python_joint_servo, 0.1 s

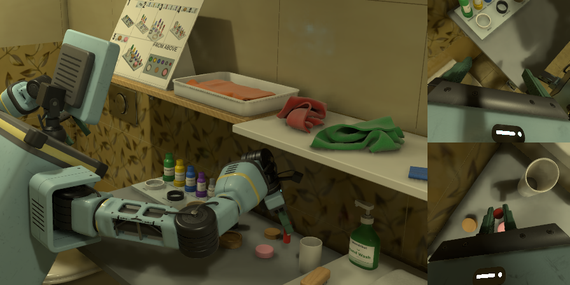R joints 122 66 -73 92 67 -92 61, 600 -497 87, 34 -26 -90, -62 -79 0, 19. L joints 95 83 -15 139 119 -82 8, 354 257 206, 35 -51 -79, -82 -58 0, 110. Torso joints 265. Base. Camera -514 -1551 832, 60 74 -31, 78 -63 0
right.servo_j([2.137, 1.158, -1.276, 1.614, 1.164, -1.602, 1.061])
right.gripper.move(0.019)
left.servo_j([1.657, 1.448, -0.263, 2.434, 2.079, -1.436, 0.137])
left.gripper.move(0.110)
torso.move(0.265)
base.move(0.000, 0.000, 0.000)

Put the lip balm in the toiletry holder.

right.servo_j([2.143, 1.100, -1.262, 1.627, 1.164, -1.626, 1.057])
right.gripper.move(0.013)
